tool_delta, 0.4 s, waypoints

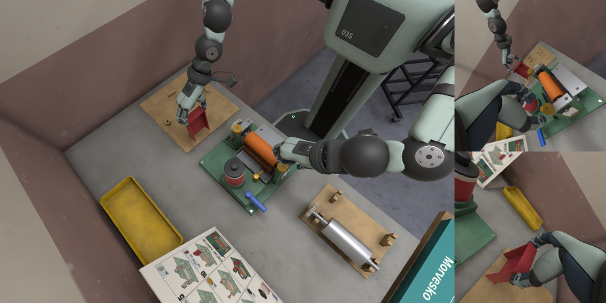R -126 569 394, -1 100 0, -72 0 -69, 63, tips 12 3 104, 20 78 105, 6 79 105, -9 36 47. L 131 511 213, 0 100 0, 80 0 -60, 36, tips 13 -15 104, 20 -64 105, 5 -64 105, -8 -33 56. Base. Camera 715, -4 90 43, 100 5 0

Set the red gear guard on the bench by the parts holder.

R474538522499500500485t501519499i500490500m500491499r500500500 L500500500500500500499t500500500i500501500m500500500r500500500 B500500500
